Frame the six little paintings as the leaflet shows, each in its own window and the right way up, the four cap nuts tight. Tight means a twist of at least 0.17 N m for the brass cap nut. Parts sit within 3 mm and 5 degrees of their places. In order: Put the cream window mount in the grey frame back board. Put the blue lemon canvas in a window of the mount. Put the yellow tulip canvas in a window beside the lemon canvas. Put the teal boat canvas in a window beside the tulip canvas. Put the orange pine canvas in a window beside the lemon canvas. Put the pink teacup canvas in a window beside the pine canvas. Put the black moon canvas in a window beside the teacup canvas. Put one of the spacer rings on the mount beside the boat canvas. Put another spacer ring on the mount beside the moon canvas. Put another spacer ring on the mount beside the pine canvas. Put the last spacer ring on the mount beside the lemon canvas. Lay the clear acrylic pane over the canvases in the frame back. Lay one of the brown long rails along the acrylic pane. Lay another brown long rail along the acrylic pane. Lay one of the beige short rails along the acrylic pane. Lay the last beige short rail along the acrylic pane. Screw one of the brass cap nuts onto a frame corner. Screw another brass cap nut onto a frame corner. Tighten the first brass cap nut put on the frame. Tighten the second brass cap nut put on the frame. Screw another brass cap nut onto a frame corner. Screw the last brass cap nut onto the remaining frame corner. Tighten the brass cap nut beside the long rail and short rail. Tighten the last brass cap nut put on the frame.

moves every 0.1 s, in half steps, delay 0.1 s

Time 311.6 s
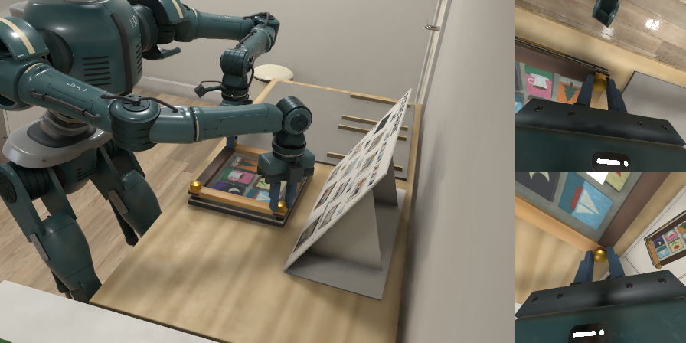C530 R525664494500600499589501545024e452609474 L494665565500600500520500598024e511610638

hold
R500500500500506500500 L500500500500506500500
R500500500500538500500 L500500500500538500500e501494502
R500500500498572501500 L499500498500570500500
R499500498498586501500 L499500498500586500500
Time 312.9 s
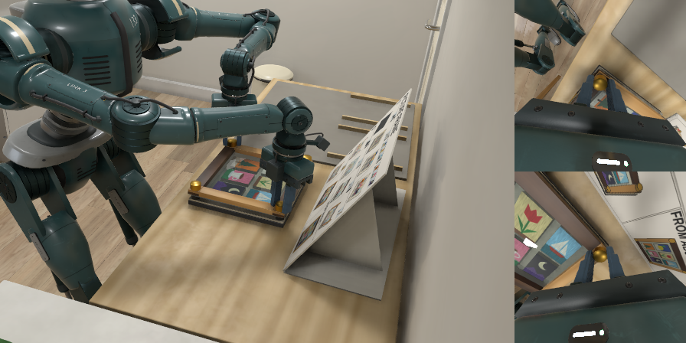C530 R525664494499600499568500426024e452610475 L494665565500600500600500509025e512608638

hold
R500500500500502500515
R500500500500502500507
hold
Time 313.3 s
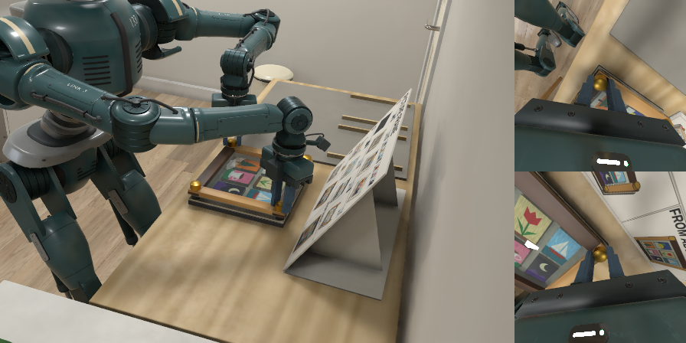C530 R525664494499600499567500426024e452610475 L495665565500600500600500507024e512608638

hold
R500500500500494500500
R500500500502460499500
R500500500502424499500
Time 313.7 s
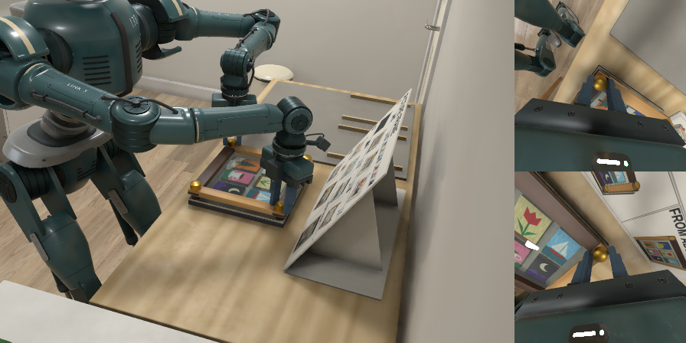C530 R524664494499600499570500429031e452610474 L495665565500600500600500507024e512608638

R500500500502406499500
R501500502502402499500
R500500500502400499500
R500500500502402499500
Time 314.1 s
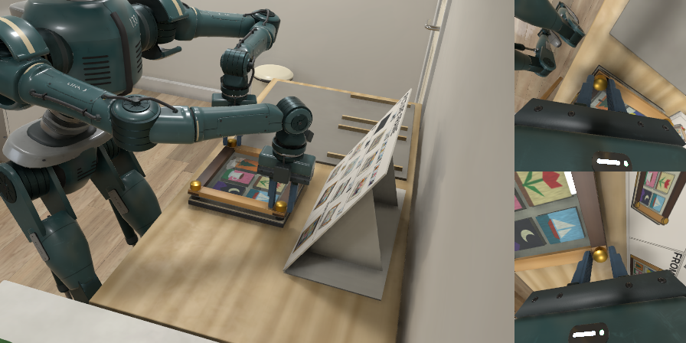C530 R525664494499600499598500481031e452609474 L495665565500600500600500507024e512608638

R500500500502402499500
R500500500502402499500
R500500500502402499500
R500500500502402499500
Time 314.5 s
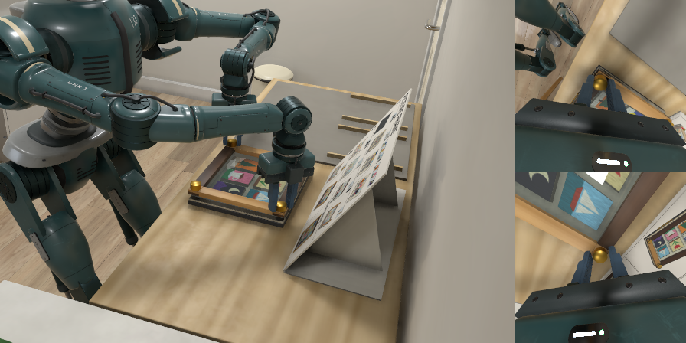C530 R524664494499600499586501552031e452609474 L495665565500600500600500507024e512608638

R500500500502402499500
R500500500502402499500
R500500500502402499500
R500500500502402499500
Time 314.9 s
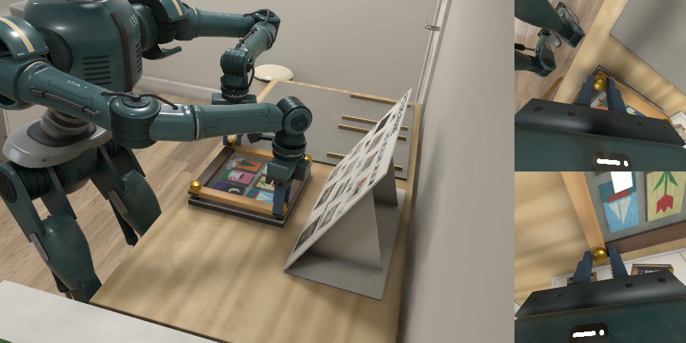C530 R524664494500600499520501598031e452608474 L495665565500600500600500507024e512608638

R500500500502402499500
R500500500502408499500
R500502500500442500500
R500504500
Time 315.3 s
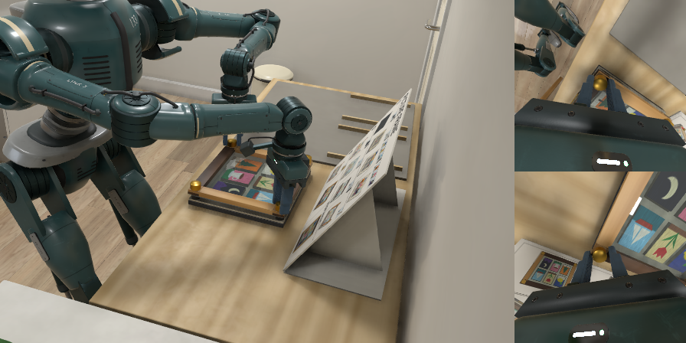C530 R524664494500600499454500589031e452607474 L495665565500600500600500507024e512608638

R500504500
hold
R500502500501500502469
hold
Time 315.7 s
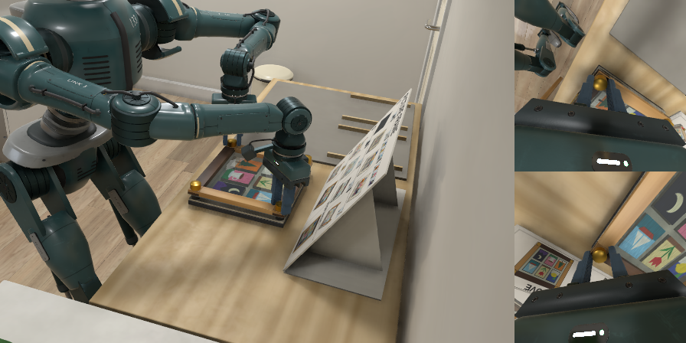C530 R524664494500600499451501587031e452607474 L495665565500600500600500507024e512608638

hold
hold
R500502500500522500500
R500502500500562500500
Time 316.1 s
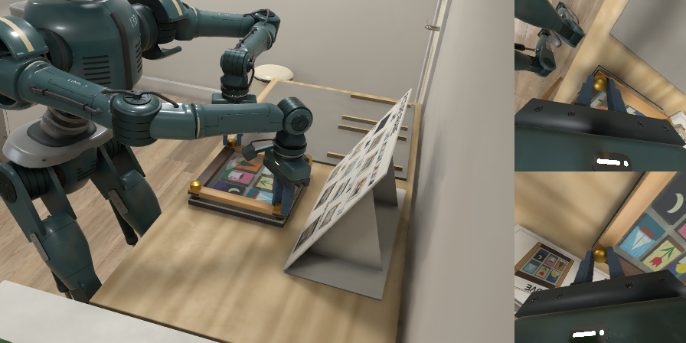C530 R525664494499600499451501587024e452607474 L495665565500600500600500507024e512608638

R500502500500592500500e498512499
R500502500498600501500
R500502500498600501500
R500502500498602501500
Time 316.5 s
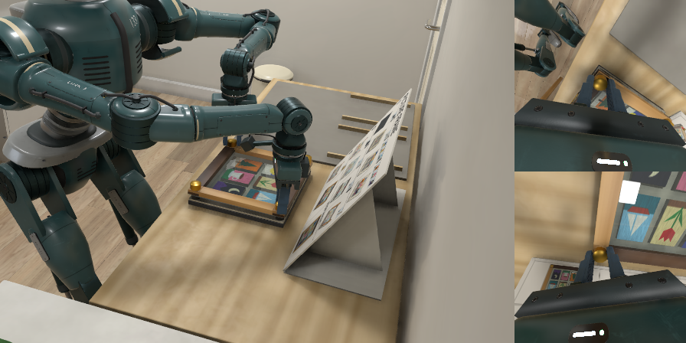C530 R525664494500600499504501600024e452609474 L495665565500600500600500507024e512608638

R500504500498602501500
R500504500496602501500
R500504500496600501500
R500504500498600501500
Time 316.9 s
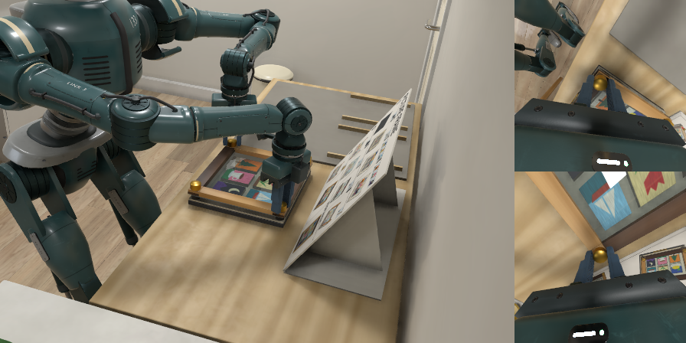C530 R525664494500600499570501571024e452609474 L495665565500600500600500507024e512608638

R500504500498602501500
R500502500497602503500
R499502498497602503500
R501504498498602501500
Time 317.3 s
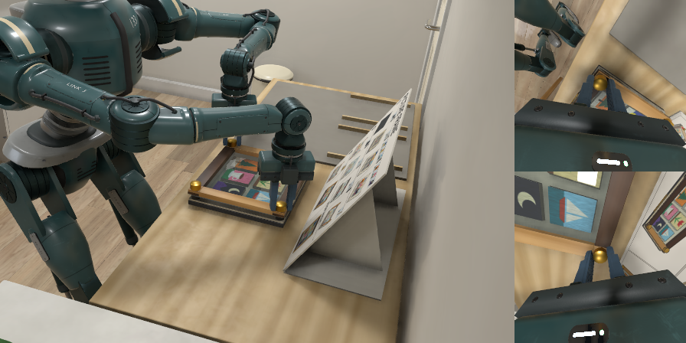C530 R525664495500600499600500506024e452610474 L495665565500600500600500507024e512608638

R499504498498602501500
R499502498499602502500
R499502498499578502500
R499504498499540502500
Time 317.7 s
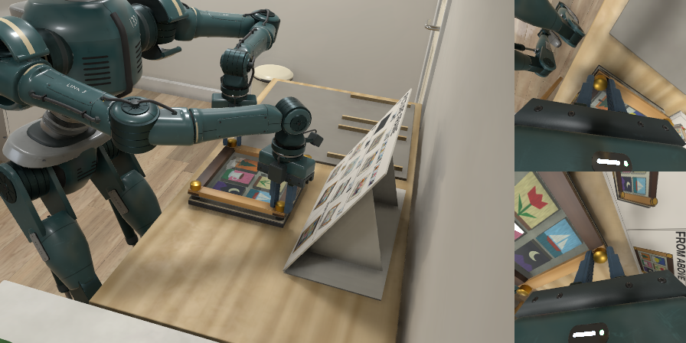C530 R525664495500600499578499438024e452610474 L495665565500600500600500507024e512608638

hold
hold
R500504500500502500515 L500500500500502500514
R500504500500502500512 L500500500500502500512
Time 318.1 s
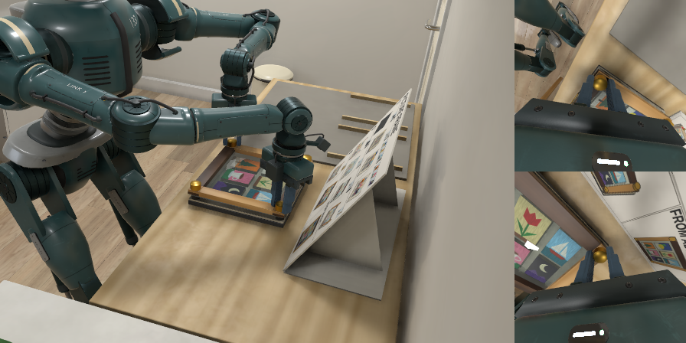C530 R525664494499600499567499425024e452610475 L495665565500600500600500507024e512608638

hold
L502500499500500500500
R499498498 L502496499
R501476498 L500470500
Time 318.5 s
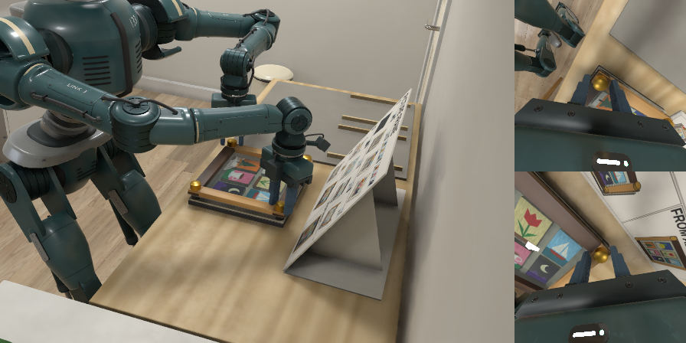C530 R525664495499600499566499425035e452611475 L494665565500600500600500506036e512608638

R499450498 L499440502
R492424494 L496416516
R481414482 L492406533500500500524
R460426465 L486416557
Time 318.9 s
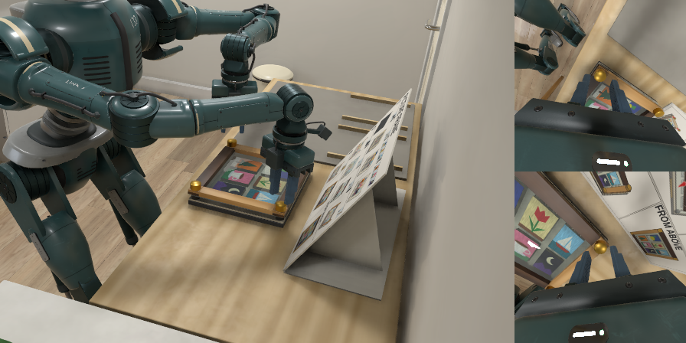C530 R524655494499600499566499425036e452606473 L494653566500600500600500506036e511604639

R444450455 L487444559
R460474467 L492476533
L500496508502500501500
R500502500
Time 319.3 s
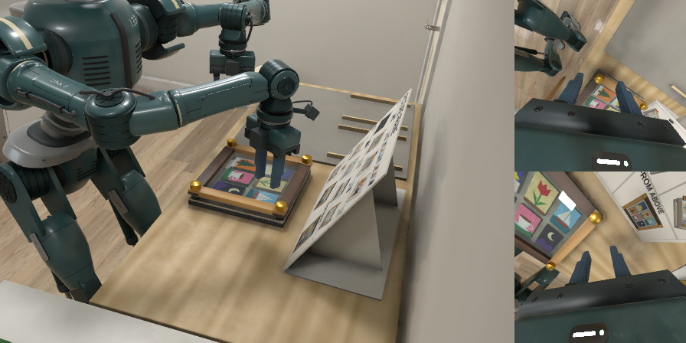C530 R515643486500600499566499425036e445602461 L492641576500600500600500506060e505598649

hold
hold
hold
hold
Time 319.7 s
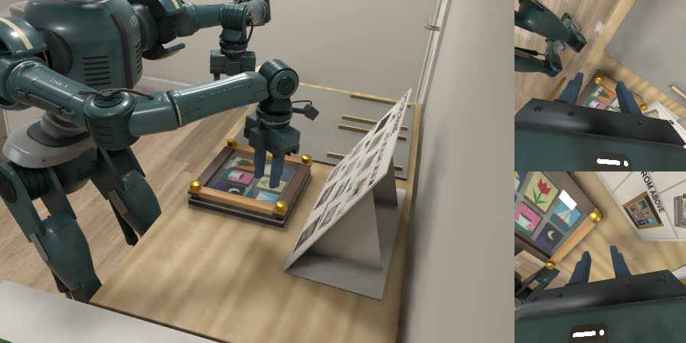C530 R515643486499600499566500425036e445602461 L492641576500600500600500506060e505599649

hold
hold
hold
hold
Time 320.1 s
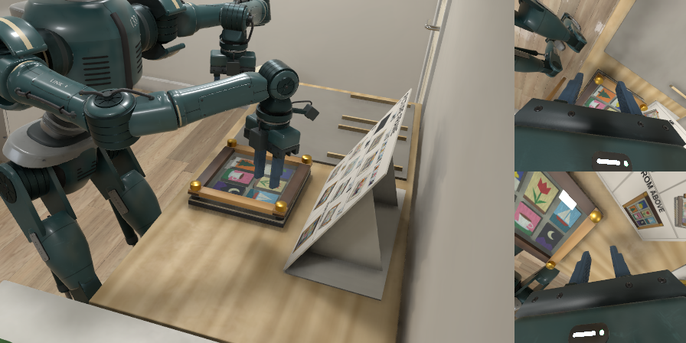C530 R515643486499600499566500425036e445602461 L492641576500600500600500506060e505599649

hold
hold
hold
hold
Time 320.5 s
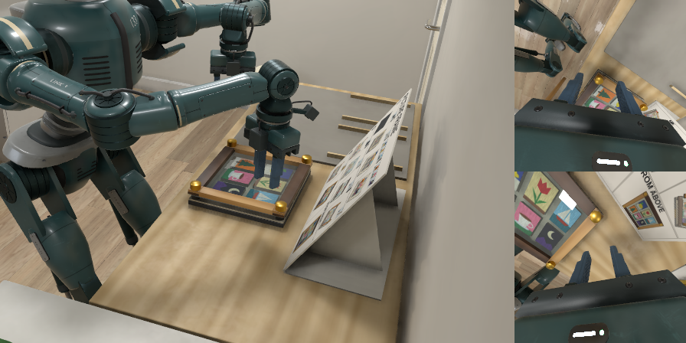C530 R515643486499600499566500425036e445602461 L492641576500600500600500506060e505599649

done
